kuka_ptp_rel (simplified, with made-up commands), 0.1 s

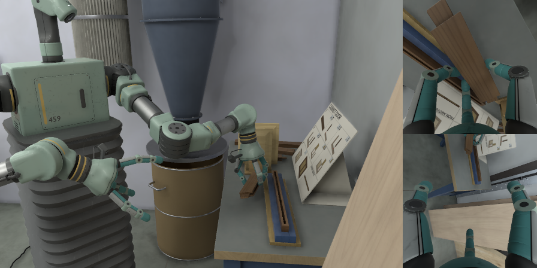R joints 62 35 -68 113 -117 51 -142, 492 46 220, 21 83 -51, 89 6 45, 142, tips 0 -82 147, 71 41 147, -71 41 147. L joints 67 -4 85 100 -20 -113 -27, 434 517 71, 17 8 -98, -86 -47 -19, 43, tips 0 39 147, 15 -19 143, -16 -20 143. Torso joints 363. Base. Camera 1173 -295 600, -75 58 -31, 62 79 -2

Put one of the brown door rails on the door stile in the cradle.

L: PTP_REL {A1 -0.19, A2 -0.54, A3 -1.62, A4 0.50, A5 -0.11, A6 0.62, A7 -0.66}
L: GRIP(27.9)
L: SET_thumb({thumb_x 0.0, thumb_y 1.0, thumb_z 0.0})
